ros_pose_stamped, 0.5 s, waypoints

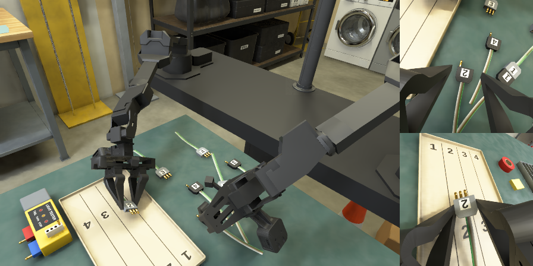R 625 20 35, 45 62 -65, 85 -6 53, 31. L 505 162 41, 2 -54 -84, -100 -7 2, 46. Camera 790 403 518, -57 -57 -59, -71 70 2
right_pose: {position: {x: 0.6250, y: 0.0203, z: 0.0352}, orientation: {x: -0.596, y: -0.683, z: -0.419, w: 0.038}}
right_gripper: {position: 0.0313}
left_pose: {position: {x: 0.5054, y: 0.1625, z: 0.0413}, orientation: {x: 0.703, y: -0.653, z: 0.199, w: 0.198}}
left_gripper: {position: 0.0463}

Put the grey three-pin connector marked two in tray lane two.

right_pose: {position: {x: 0.6254, y: 0.0228, z: 0.0251}, orientation: {x: -0.595, y: -0.682, z: -0.424, w: 0.037}}
right_gripper: {position: 0.0463}
left_pose: {position: {x: 0.5055, y: 0.1857, z: 0.0924}, orientation: {x: 0.701, y: -0.656, z: 0.197, w: 0.196}}
